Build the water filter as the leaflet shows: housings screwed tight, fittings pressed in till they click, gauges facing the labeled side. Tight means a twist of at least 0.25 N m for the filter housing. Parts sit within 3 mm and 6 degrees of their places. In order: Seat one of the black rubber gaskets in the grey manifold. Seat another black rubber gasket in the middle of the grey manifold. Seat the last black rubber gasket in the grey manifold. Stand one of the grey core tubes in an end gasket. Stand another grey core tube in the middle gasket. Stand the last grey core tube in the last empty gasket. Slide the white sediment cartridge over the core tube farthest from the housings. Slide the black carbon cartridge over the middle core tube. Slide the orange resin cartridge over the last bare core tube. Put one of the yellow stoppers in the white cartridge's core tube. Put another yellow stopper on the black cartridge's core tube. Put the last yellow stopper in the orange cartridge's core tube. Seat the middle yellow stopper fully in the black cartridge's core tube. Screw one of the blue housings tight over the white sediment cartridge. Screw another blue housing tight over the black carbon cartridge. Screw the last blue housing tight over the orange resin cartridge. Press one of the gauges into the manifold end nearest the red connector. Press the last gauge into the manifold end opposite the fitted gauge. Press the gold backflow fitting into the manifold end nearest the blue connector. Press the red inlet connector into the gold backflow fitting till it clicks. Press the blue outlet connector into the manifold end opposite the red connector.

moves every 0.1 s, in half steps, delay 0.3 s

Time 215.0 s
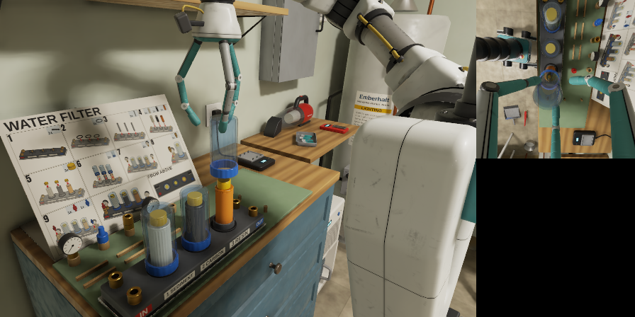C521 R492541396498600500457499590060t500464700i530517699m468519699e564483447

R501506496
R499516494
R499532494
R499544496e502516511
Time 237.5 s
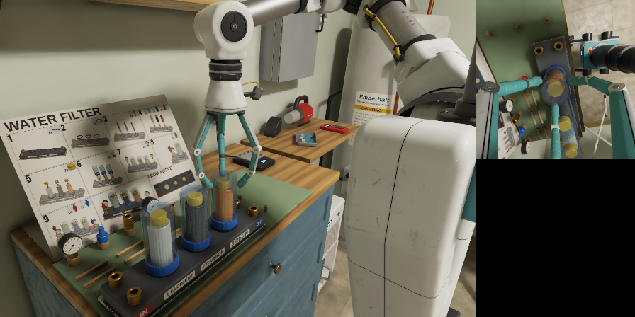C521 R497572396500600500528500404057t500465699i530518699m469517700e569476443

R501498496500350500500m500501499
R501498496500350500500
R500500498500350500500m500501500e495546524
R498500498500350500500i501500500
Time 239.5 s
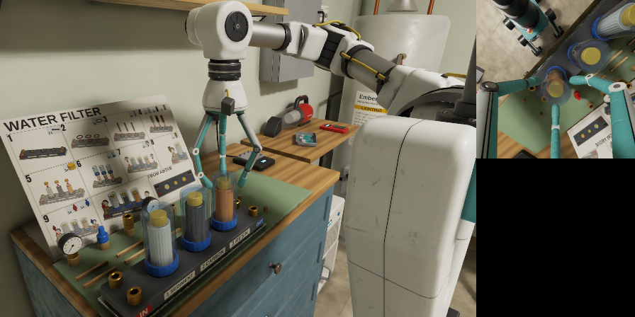C521 R497572396500600500404500529059t500464699i531518699m469518700e560508457

hold
hold
R500498498500504500500t500504500i496498500m504497500
R500498498500508500500
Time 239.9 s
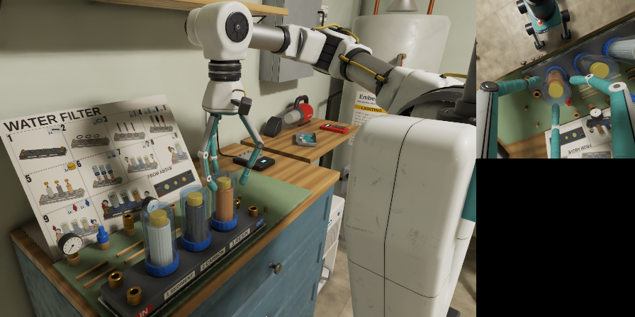C521 R497572396500600500400500503059t500464699i531518699m469518700e560510457

R500498498500522500500t500504500m504497500
R501498496500540500500t500504501i500500501m501500500
R501498496502574500500t500504500i500501500e512482500
R499498496502606500500t500502499i496499499m504497499
R498498498502632500500t500506498i488494497m512492497
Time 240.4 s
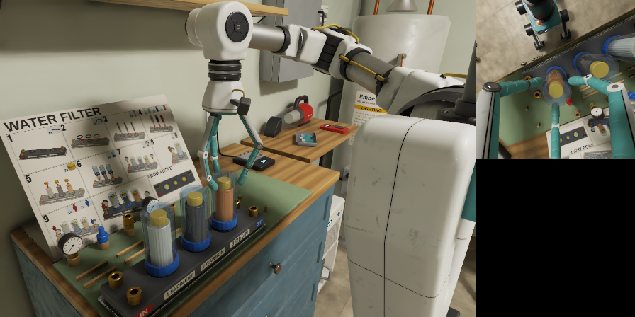C521 R497572396500600500400500507053t500468699i529516699m471517700e560510457

R498498498500642500500t500511497i481490495m518488495e517472497
R500498498500648500500t500513497i481490495m518489495
R501498496500648500500i482492495
R501498496500648500500i481492495e517470495
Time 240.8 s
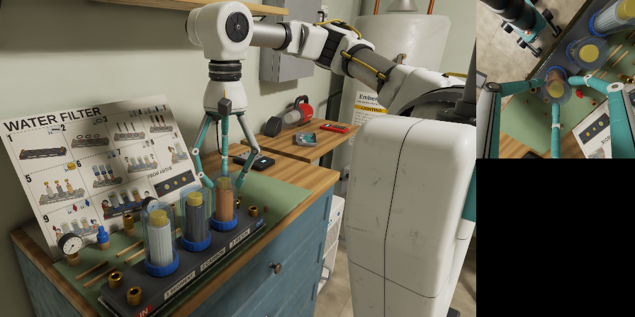C521 R497572396500600500416500554051t500470699i529516699m472517700e561506456

R500498498500648500500
R500498498500648500500
R500498498502648500500e518462491
R502498498502648500500
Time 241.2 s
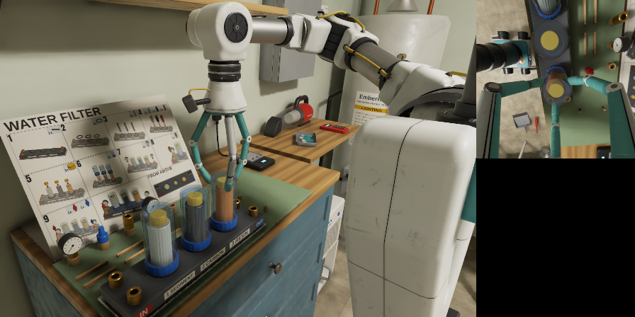C521 R497572396500600500481500598049t500470699i528515699m473516699e562502455

R503498496502648500500
R502498498500648500500e517462487
R502498498500648500500
R503498496500648500500
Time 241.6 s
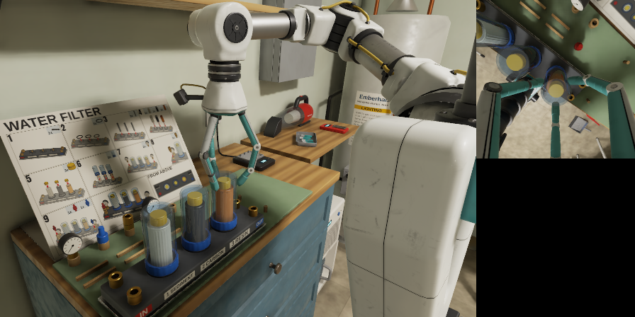C521 R496572396500600500558500581049t500470699i528515699m473515699e564496453

R503498496500644500500
R503498496500622500500e511466484
R503498496500596500500
R503498496500576500500i481493496m518492496
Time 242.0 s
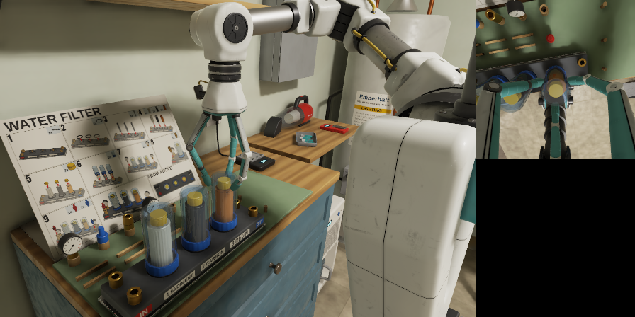C521 R496572396500600500599500513049t500470699i528514699m473515699e566489451

R503498496500568500500
R503498496500564500500
R503498494500562498500
R503498494500562498500
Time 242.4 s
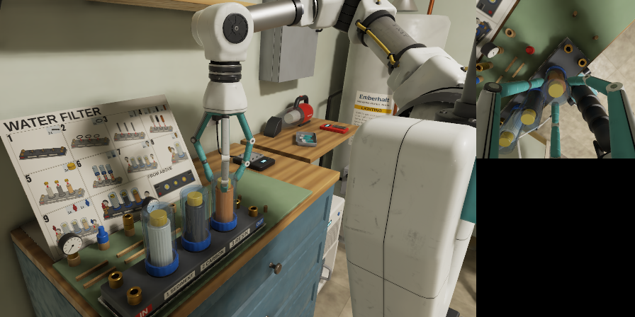C521 R496572396499600500589500455049t500470699i528514699m473515699e567484448

R503498494500562498500e505478487
R503498494500564500500
R505498495502562500500i479496495m515488495
R505498495500552500500
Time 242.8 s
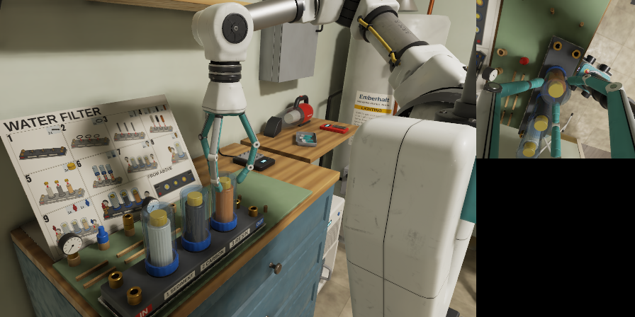C521 R496572396500600500568500427049t500470699i528514699m474516700e568482447

R501498496500500500500i476499494m511485495
R499498496i477502495m511482495
Rt500514497i477504495m510480495
hold
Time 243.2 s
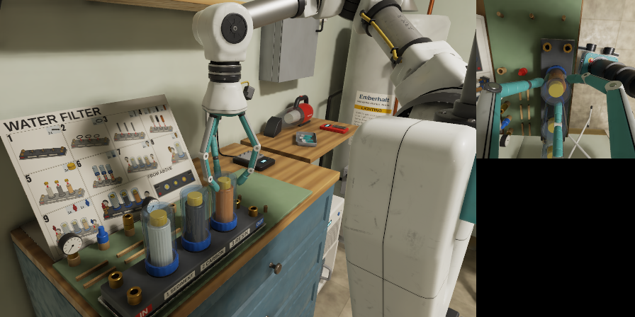C521 R496572396499600500541500409049t500470699i530510699m477520700e568478444

hold
Rt500512497i481498496m515485495
R497496493t500506499i490500498m506491498
Rt500499500i500499500m499500500
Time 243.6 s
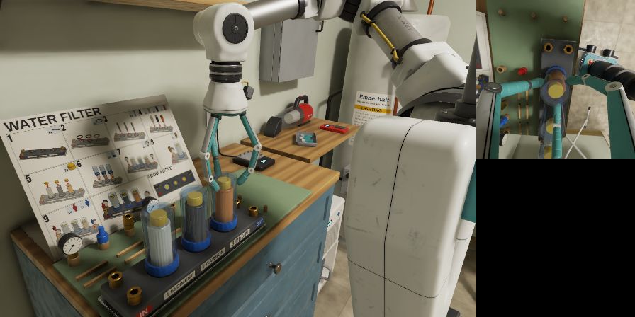C521 R497572397499600500547500412049t500470699i528513699m474519700e568479445

R497494493i501501500m499500500
R497488495t500499500i501501500m498501500
R497472495500498500500t500499500i500502500m498501500
R492452498500494500500t500497500i501502500m497502500
R479444502500486500500t500494500i503504500m496501500
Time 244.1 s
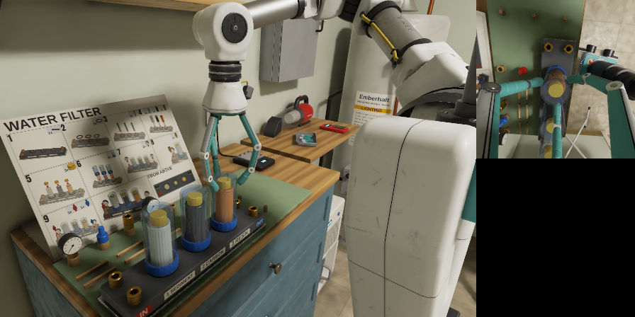C521 R496572396499600500547500412053t500468699i531513699m473519700e568479445

R461448511500474500500t500495500i502505500m496500500
R433468520500454500500i501503500m497499500e462514497
R407492527502436500500e439528499
R394524531502426500500m499499500e421544499
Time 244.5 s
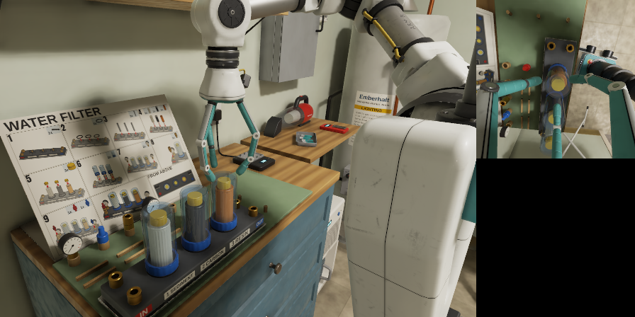C521 R494565397499600500551500414061t500463699i533517699m469521700e568478444

R390550532502424500500
R392572532500426500500
R394580533500426500500
R398584531502428502500
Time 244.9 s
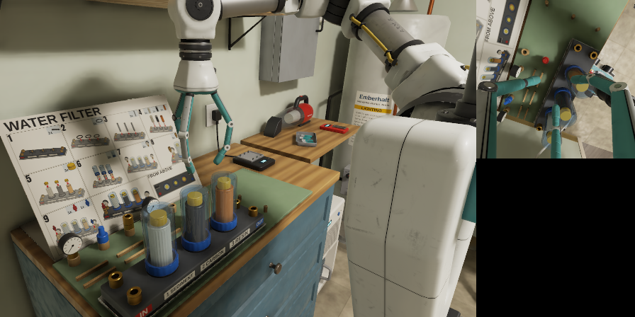C521 R480565401500600500576500435064t500462699i533519699m467519699e560481444

R403580528502432502500
R421568521502442502500
R438552517502456502500
R464530509502472502500
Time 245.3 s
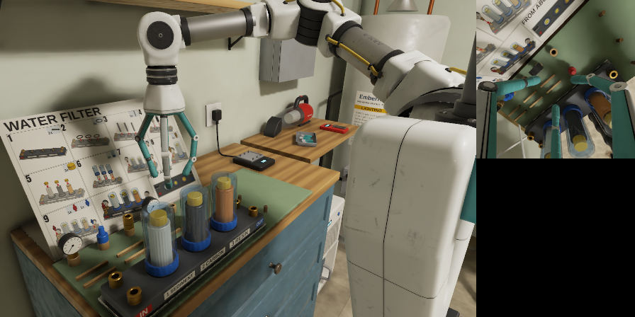C521 R464578407501600499596499471064t500462699i533519699m467519699e545492443

R481514503
hold
hold
R500498498
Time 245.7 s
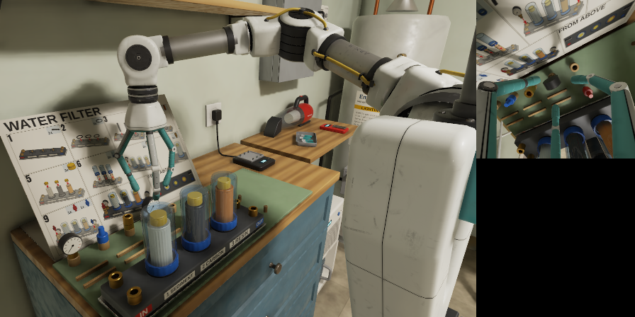C521 R454586410500600500600500495064t500462699i533519699m467519699e537501442

hold
R502504498500504500500t500504500i496498500m504498500
R502516498500512500500
R504530499500514500500t500504500i496498500m504498500
R502540498t500504500i496498500m504497500
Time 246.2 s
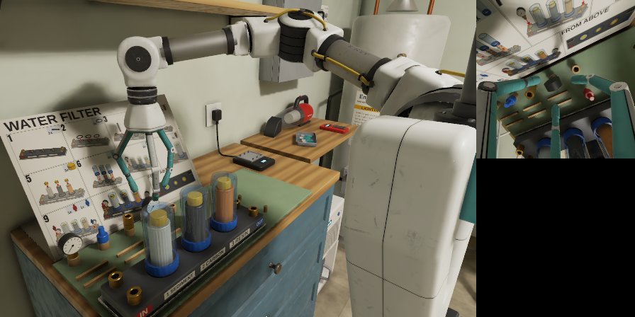C521 R453586410500600500600500496063t500462699i533519699m467519700e536502442

R502542498t500504500i496498500m504497500
R501536496t500504500i496498500m504497500e494514501
R501526496t500504500i496498500m505498500
Rt500504500i496498500m505498500
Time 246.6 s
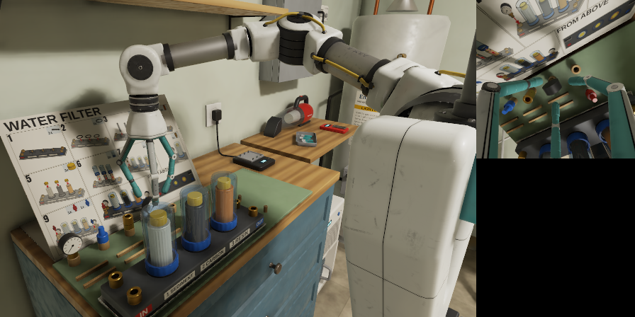C521 R454591411500600500599500489051t500468699i528516699m472516700e536503442

Rt500504500i496498500m505498500
Rt500504500i496497500m504497500
Rt500504500i496497500m504497500
Rt500504500i496498500m504497500
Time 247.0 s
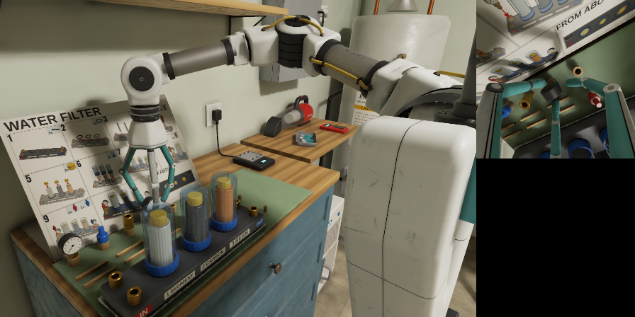C521 R454595411500600500599500489040t500473699i523513699m478513700e536505442

Rt500504500i496498500m504498500
Rt500504500i496498500m504498500
Rt500504500i496498500m504498500
Rt500504500i496498500m504498500
